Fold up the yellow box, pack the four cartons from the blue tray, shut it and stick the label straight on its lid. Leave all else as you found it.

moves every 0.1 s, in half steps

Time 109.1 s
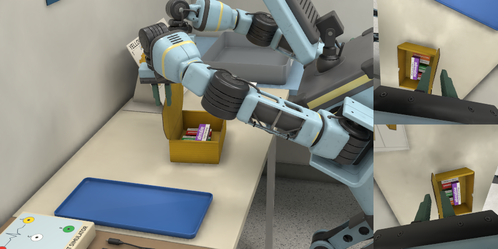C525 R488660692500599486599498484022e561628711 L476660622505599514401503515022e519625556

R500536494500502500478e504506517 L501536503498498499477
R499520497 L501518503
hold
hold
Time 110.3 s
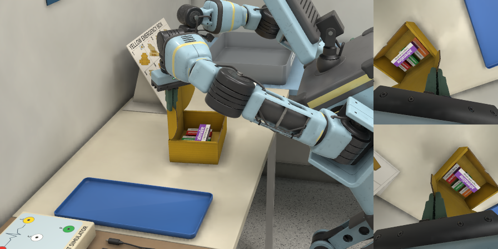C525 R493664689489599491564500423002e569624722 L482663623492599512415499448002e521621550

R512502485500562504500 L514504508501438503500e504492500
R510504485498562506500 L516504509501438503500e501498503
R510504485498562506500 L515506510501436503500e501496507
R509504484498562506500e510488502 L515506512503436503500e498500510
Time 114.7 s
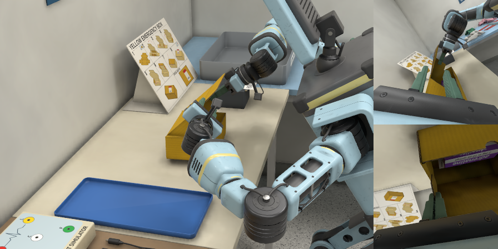C525 R512677679420558513480495402002e585631742 L510659620516500599568572489036e537674499

hold
hold
hold
L487504489499508493500e497496501
L477506478497514486500
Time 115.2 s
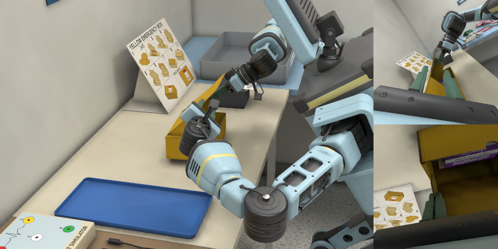C525 R512677679420558513480495402002e585631742 L509660618520500598570570486036e537674499

L481504482498510488500
hold
hold
hold
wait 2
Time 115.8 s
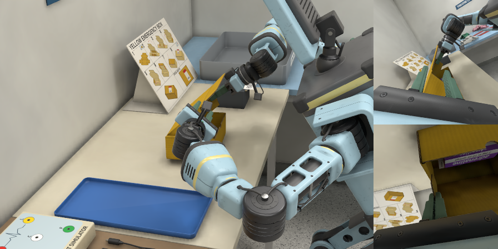C525 R512677679420558513480495402002e585631742 L507660616523500597572567483036e537674500

Le498486499
Le500476496
Le500470496
Le500468496
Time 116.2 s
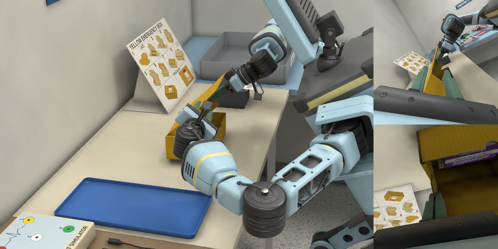C525 R512677679420558513480495402002e585631742 L507660616523500597572567483036e537669499

Le499472497
Le498472499
Le498472499
Le501474498
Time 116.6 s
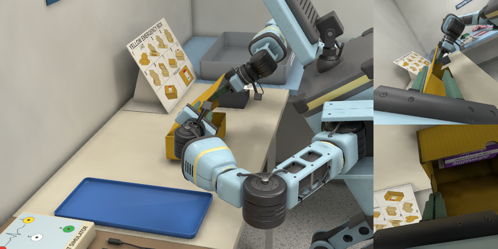C525 R512677679420558513480495402002e585631742 L507660616523500597572567483036e536663498

hold
L497500501
hold
hold
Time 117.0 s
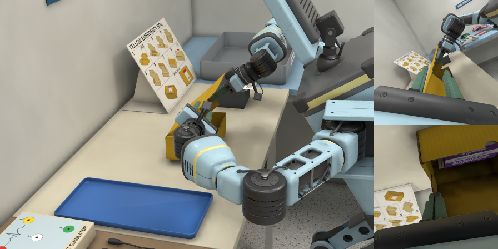C525 R512677679420558514480496402002e585631742 L507660616522500597572567484036e536661498

L515478532492498514500
L531460562486496525492
L530470570491498518500
L516492558498500506465
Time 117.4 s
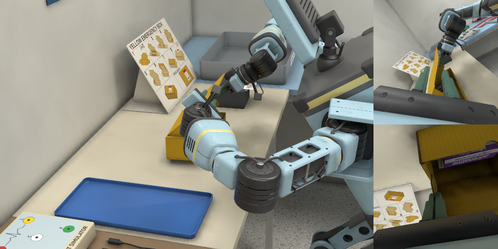C525 R512677679420558514480495402002e585631742 L512655626521508598564574480028e532656503

R497504501501500498500 L505502532
hold
hold
R502502501501500498514 L498500499
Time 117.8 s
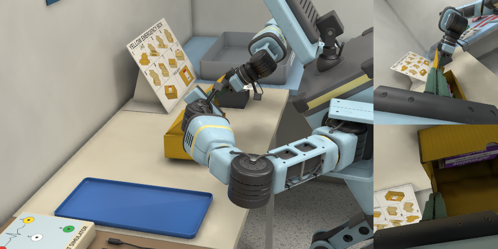C525 R512677680420558514480495402002e585631742 L512655630521508597565574480002e530656506

R515494495496504500500 L493504495503498499500
R527482491492508499500 L490508492504498495500
R532474489493506484500 L487512489507500494500
R531472497497502469500e509486499 L489514489506500496500
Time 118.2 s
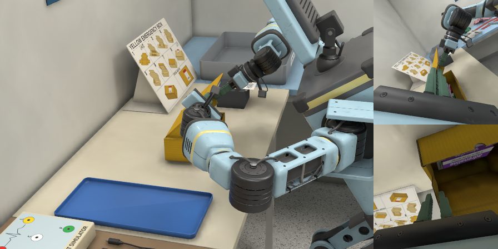C525 R517674678423562514475492403016e585629742 L511657629521504598567572483002e530659505

R526480536498498461500 L492518488505500498500
R517494576496498455519 L498522488505498504500
R489502592494498455500 L512532492505498515500
R460510585494496457536 L525540493507500526500e515520484
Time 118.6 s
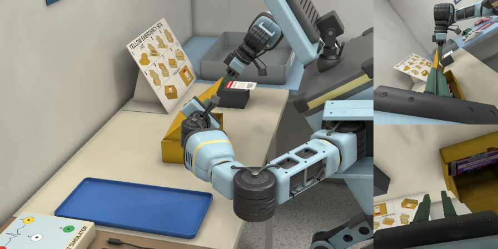C525 R521672688443581512475497403026e593631748 L510660627521500598566574486002e532664503

R427518553495496468500 L526546493507500531500
R404526520497498480524 L526548495507500531500
R395532493500498485500 L524550494507500531500
R395532477500496489517e416506434 L522550494506500533500
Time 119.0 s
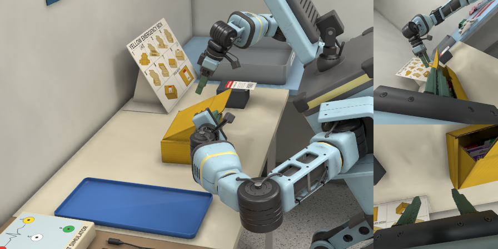C525 R502677698463593508476499403071e582634742 L517670625521500598544589490002e535669501

R403532457499496491500 L519552495506498533500
R412532441499498491511 L515546495506498528500
R421530423501498492500 L503508499500500504500
R432530412500498494504 L488468502496500479500
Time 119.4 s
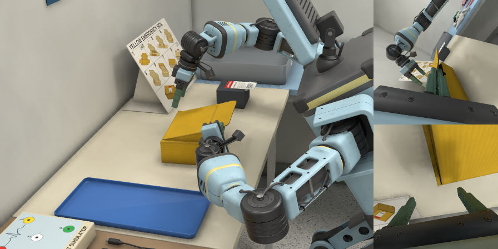C525 R483684686471596506478500402096e564637724 L520678625521500598530595493002e537674500

R447528401 L481450503494500467500
R460524396501500498500 L479448504494500465500
R473522390 L474450505494500467500
R484520395500500500500 L472452506494500467500
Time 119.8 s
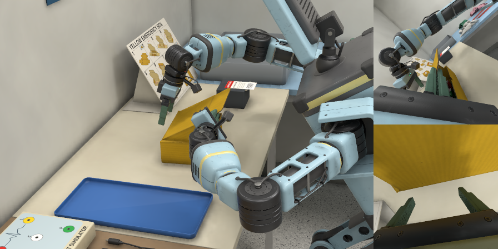C525 R474689668474596506479500402100e553640703 L516668625521500598550586489002e534667501

R508528432499500493500 L467454506494500465500
R526534472497500486500 L467460506495500470500
R526526493496500488500 L480478507499500493500
R523520496498498488500 L492496503504498521500e496498505
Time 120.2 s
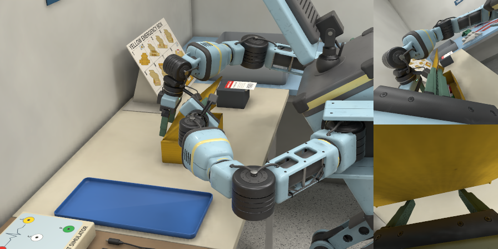C525 R475694656479598504478499403100e551643697 L509659627521501598567573485002e531662504

R517518494e500502500 L498512499510498545500
L498520499512496561500
L496524500514496568500
L496526500516496569500
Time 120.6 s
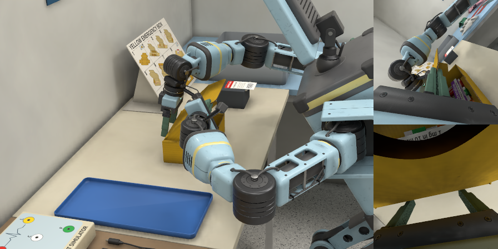C525 R477694656481598503477498403099e551643697 L511661626522500597533594492002e532666504

L493526501516496569500
L490526503514494568500
L488524502514494568500
L486524503514494568500
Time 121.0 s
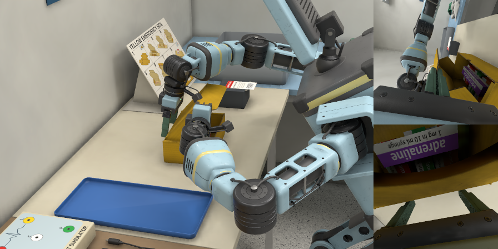C525 R477695655482598503477498403099e551643697 L511665627522500598484599503002e532672504

L484524502515496571500
L484524502515496571500e502524505
L484520502514496568500
L486516503513496559500
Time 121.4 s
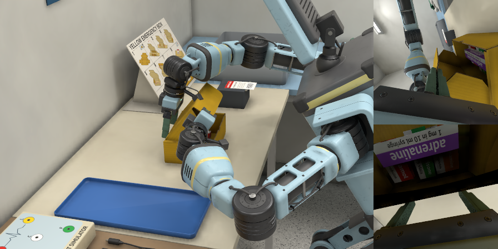C525 R477695655482598503477499403100e551643697 L509669627522500598444582512002e532678506

L496508500504496517500
L503496499494498472500
L507488499488498448500
L508488497488498444510
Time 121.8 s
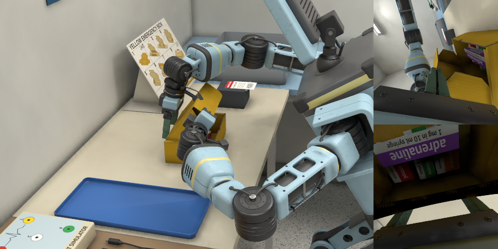C525 R478696655483598503478499402100e551643697 L508669627521500598442580512002e532677506

L504490495487498445500
L501488487490500451512
L495488459491500458500
L489490435493500465500
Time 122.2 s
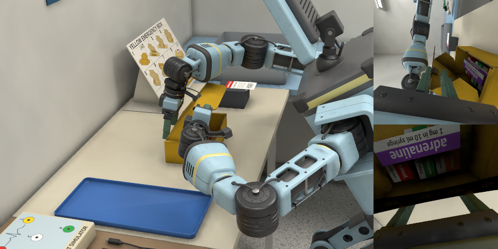C525 R478696655483598503479500402100e551643697 L509666623521501598480598503022e534672502

L492492450496500479500
L497498481
hold
hold
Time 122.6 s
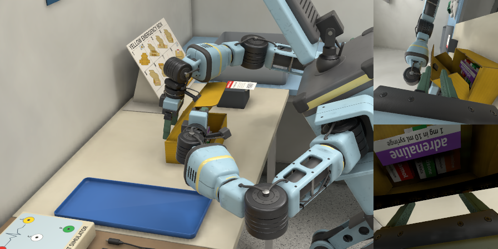C525 R478696655483599504479500402100e551643697 L508665617520501598490599501022e538671498

hold
hold
hold
R500498500
hold
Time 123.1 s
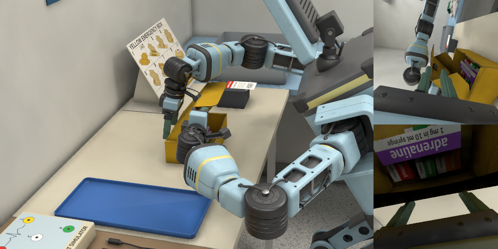C525 R478696655483598504479500402100e551643697 L508665617520501598489599501022e538671498

hold
hold
R502502501500504500500 L504462491496502479529
R504502501500508500500 L508424480491504458540
L510408474490506451540
